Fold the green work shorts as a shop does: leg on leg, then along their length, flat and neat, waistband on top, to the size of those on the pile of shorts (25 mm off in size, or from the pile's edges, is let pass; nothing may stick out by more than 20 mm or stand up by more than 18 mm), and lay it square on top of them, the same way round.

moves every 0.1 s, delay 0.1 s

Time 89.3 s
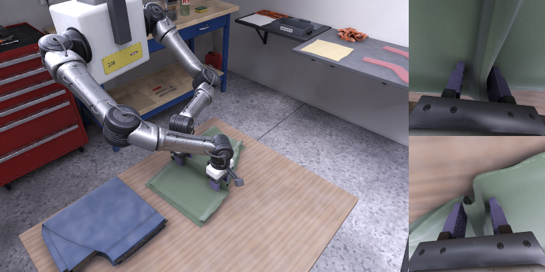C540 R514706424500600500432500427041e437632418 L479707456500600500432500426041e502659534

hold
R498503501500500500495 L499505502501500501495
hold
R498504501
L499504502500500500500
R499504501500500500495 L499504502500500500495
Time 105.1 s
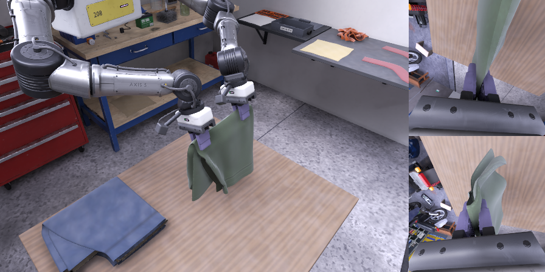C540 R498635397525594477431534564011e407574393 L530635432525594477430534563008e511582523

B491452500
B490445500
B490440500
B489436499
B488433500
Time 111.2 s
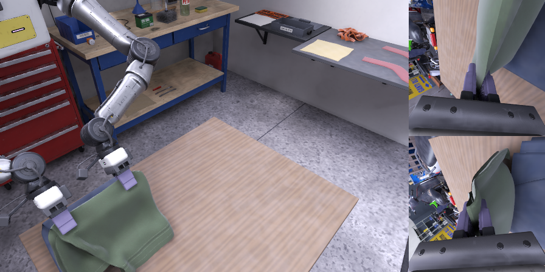C540 R413663350549575456445566550011e327595331 L445663385549575456444566550008e447605479

R490510509496500496500 L491509510496500496500
R489509509496500496500 L490510510497500496500
R490509509497500497500 L490509509497500496500
R490509508497500497500 L491509508497500496500
R490509509497500496500 L492509508497500496500
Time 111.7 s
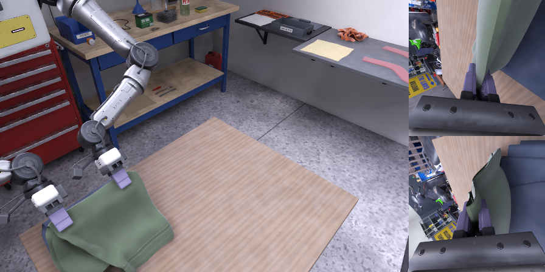C540 R408668354554569451449573546011e324601333 L440668390554569451449572546008e445610484

R491509509497500496500 L491509509497500496500e496508505
R491509508497500497500e498508504 L491509509496500496500e496507505
R491508507497500497500e499507504 L492508508496500496500
R491508507497500497500 L492508508497500497500
R491508507497500497500 L491508508497500497500
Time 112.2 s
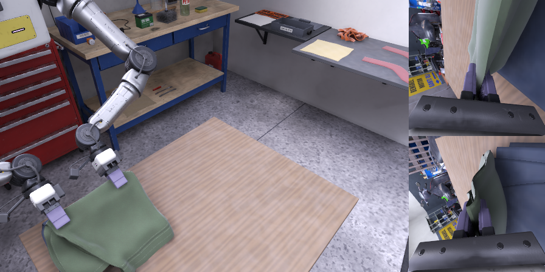C540 R403673359558562448454578542011e322606335 L435673394558562447454578542008e442615487

R492508507497500497500 L492508507497500496500
R492508507497500497500 L492508507498500496500
R492507507497500497500 L493507507498500497500
R493507507497500497500 L493506507497500498500
R493506506498500497500 L494506507497500497500
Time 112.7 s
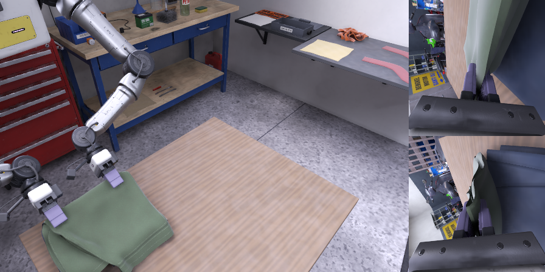C540 R398677363562556445459583537011e319611339 L430677398561556444458583538008e439620490

R493506506498500498500 L494506506498500497500
R493506505498501498500 L493507506498500497500
R494506505498501498500 L494506506498499498500
R494505505498500498500 L495505506498499498500
R494505504498500498500 L495504505498500498500
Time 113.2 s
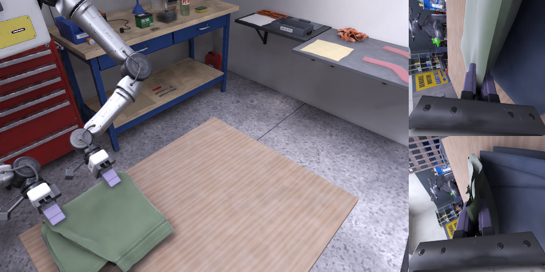C540 R396680366564551442462586535011e318614341 L427680401563552443461586535008e436623491

R495505504498500498500 L495504504498500498500
R496504504 L496504504499500498500
R497502502
L499501501
hold
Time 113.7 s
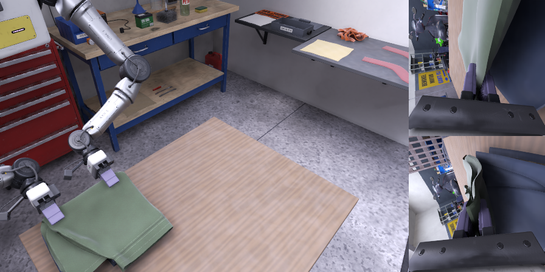C540 R393682368565549442464587533011e317617343 L425682402565549441464587533008e434625492

hold
R499500501 L500500501499500499500
R498502501499500499500 L499501502
R497503502 L498502503499499499500
R496504503499500499500 L497503504498499499500
R497503503499500499500e502501502 L497503503498500498500
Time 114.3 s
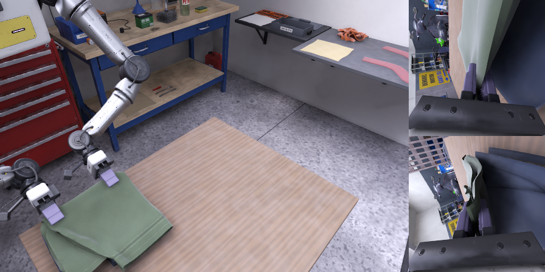C540 R393683368565548441465588532010e317618344 L425683403565548441464588532008e433626493

R497503503499500499500 L498503504
R497503502499500499500 L498503503
R496504503499500499500 L497503503499500499500
R496504503 L496504504499500498500
R496503503499500499500 L496503504e498501499
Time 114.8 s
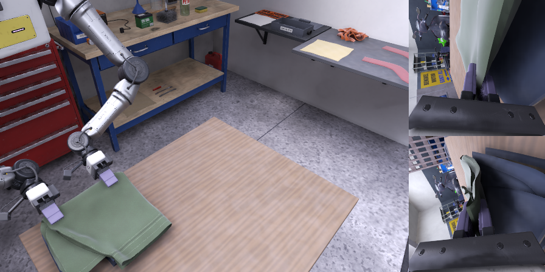C540 R391685370566545441466589530010e317619345 L423684405566546440466589530008e432626494

R496503503 L497503503499500499500
R496503503499500499500 L498503503498500499500
R496503503499500499500 L497504504
R496504503499500499500 L497503504499499498500
R497503503499501499500 L497503503
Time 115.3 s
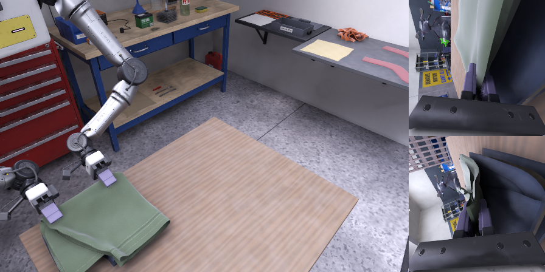C540 R389686371567543440468590529010e316620346 L421686406566543439468590529008e431627494

R497503503499501499500 L497503503499500498500
R496503503499500499500 L497503504
R496503503498500499500 L496503504499500499500
R496503502498500499500 L496503503498500499500
R496503503499500499500 L497503503498500498500
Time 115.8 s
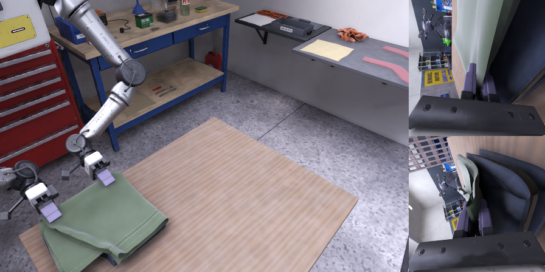C540 R388688373568541439470591527010e316622348 L420688408568541439470591527008e429629495

R496503503499500499500 L497503504
R496504503499500499500 L497503504499500499500
R496504503499500499500 L497503504499499499500
R496503503499500499500 L496504504499499498500
R496503503499500499500 L496504503499500498500
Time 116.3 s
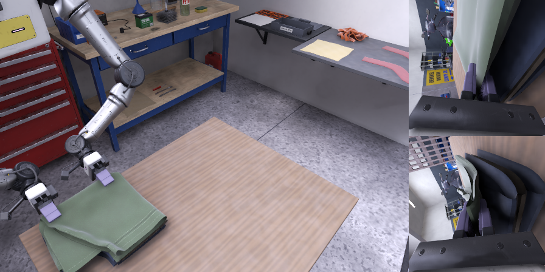C540 R386690374569538438472593525010e315624350 L418690410568538438471593525008e427630496

R496503503499500499500 L497503503
R497502503499500499500 L498502503499500499500
hold
R498501501
hold
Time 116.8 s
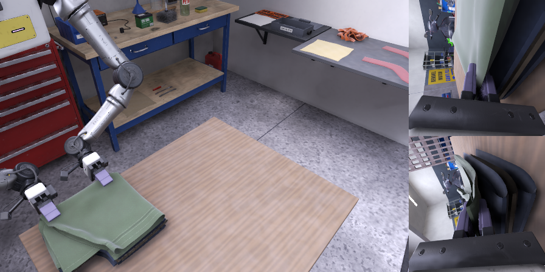C540 R385691376569536438473593524010e315625351 L416691411569536437473593524008e426632496

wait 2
R500500500 L500500501
R501500501 L501500502
R501500502 L502500503
R501500502500500500510 L502500503500500499513
R501499501 L502499502
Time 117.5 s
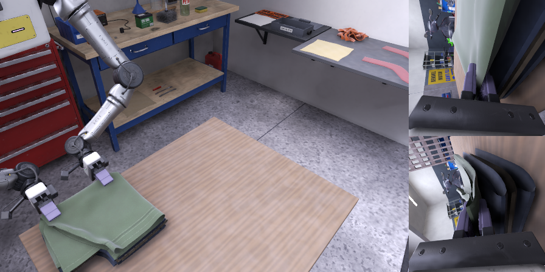C540 R385691376569536438473593524010e315626352 L417691411569536437473593524008e426632496

R501498499500500500518 L501498501500499500520
R501497499 L501497500
R501497499 L501497500
hold
R501499500 L501499500
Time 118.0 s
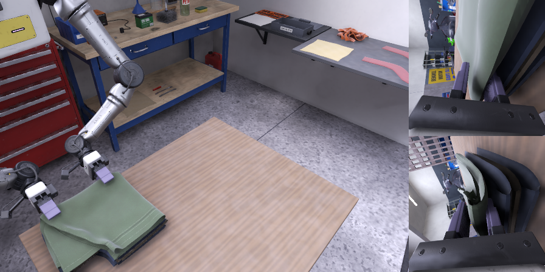C540 R385690376569536438473593524028e315625351 L417690412570535438473593524028e426631497

L500499499
hold
R499499501e503500499 L498499501
R497499503e502500500 L497500503e502499499
R496500504 L496500504
R495500504 L496499504
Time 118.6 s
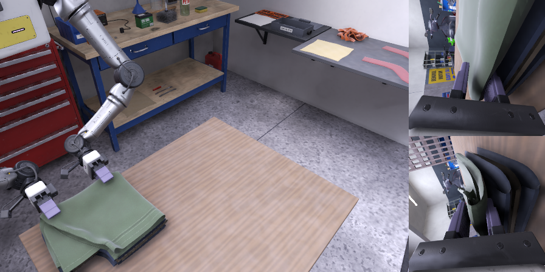C540 R385690377569536438473593524028e316625351 L417690412570536438473593524028e427631497

R495500505 L495500505
R494500506 L494500505
R494500506 L493500506
R493500506 L493500506
R493499506 L493500506
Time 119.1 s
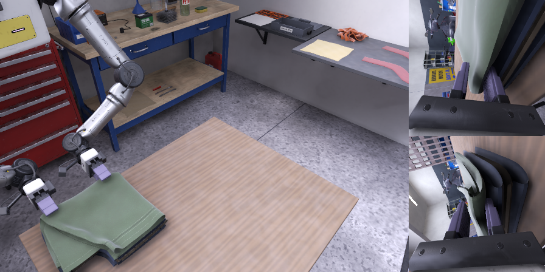C540 R382690379569536438473593524028e314626352 L414690414570535438474594523028e426632498

R493499506 L493500506
R493500506 L493500507
R493500507 L493500506
R493500507 L493499506
R493500506 L493499506
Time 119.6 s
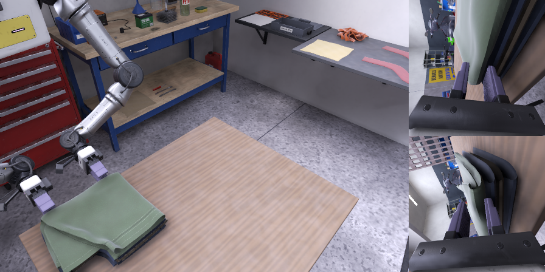C540 R378690383569536438473593524028e312627353 L410690418570535438474594524028e425633500

R494500505e501501502 L494500506
R494500505 L494500505
R495499505 L495500504
R495500505 L495500504
R495500504 L496500504
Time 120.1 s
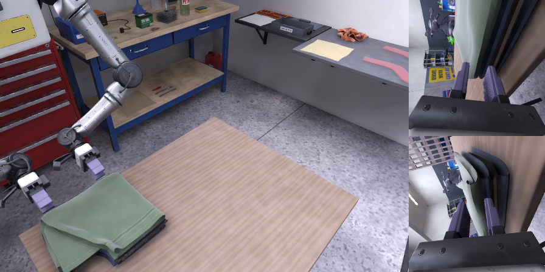C540 R375689386569536438473593524028e311628354 L407689421570535438474594524028e424634502

R497500503 L497500504
R498500501
hold
L500500500
hold
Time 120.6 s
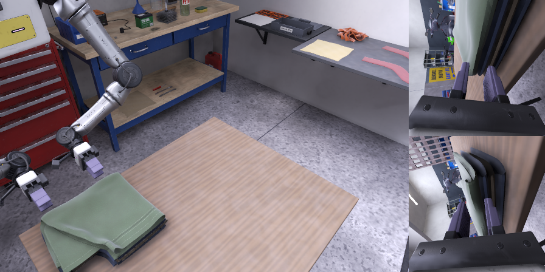C540 R373689387569536438473593524028e310628355 L405689422570535438474594523028e423634503

R500499500 L500499500
R500496500501500501500 L500496500501500501500e505497498
R500492499502500502500 L500493500502500503500
R500490498503500503500 L501490500503501504500
R499489499504500504500 L501489501504501504500
R499488498504501505500 L502489501504500504500
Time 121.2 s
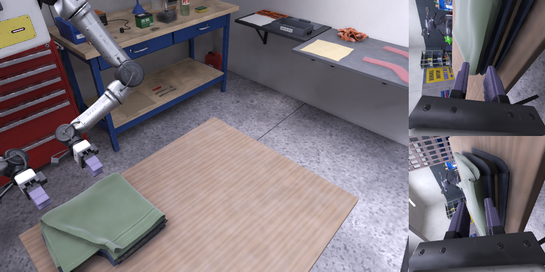C540 R373687387568539439471592526028e310627352 L406687422568540438470592526028e426633503

R499487497504501505500 L502488500504500504500
R500487496505500505500 L503487499505500505500
R500487496505500505507e500488487 L503486499505500506508
R500486495505500505500 L504486500505500506500
R500485495505500506515 L505486500506500506516
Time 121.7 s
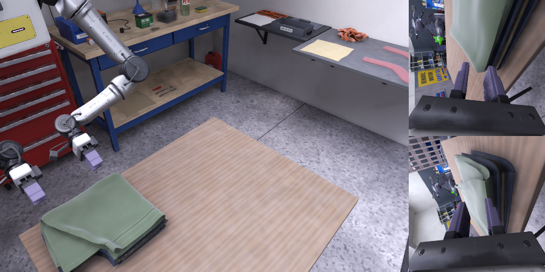C540 R373679385563552442462585535028e308620345 L407679422563552442461585535028e432628505

R500486494506500507500 L505486500506500506500
R500487493506500507523 L505486499506500507517
R501488492507500508500 L506486499507500508500e513488498
R502488491508500509513 L508486499508500509509e514486496
R504488488509500509500 L509486497509500509500
